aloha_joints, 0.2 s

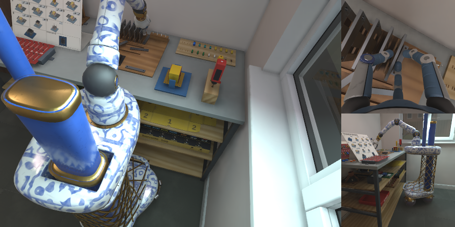R joints -10 52 -8 77 27 16 77, 764 77 942, 58 9 -81, -1 -99 -12, 25, tips 0 -21 147, 17 10 147, -18 10 147. Torso joints 584. Base. Camera -395 -291 1628, 62 6 -78, 22 -97 10
[-0.182, 0.912, -0.139, 1.352, 0.464, 0.280, 1.348, 0.18, 0.000, -0.021, 0.147, 0.017, 0.010, 0.147, -0.018, 0.010, 0.147, 0.584, 0.000, 0.000, 0.000]

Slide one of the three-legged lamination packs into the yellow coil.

[-0.177, 0.920, -0.130, 1.356, 0.466, 0.266, 1.341, 0.18, 0.000, -0.021, 0.147, 0.018, 0.010, 0.147, -0.018, 0.011, 0.147, 0.584, 0.000, 0.000, 0.000]
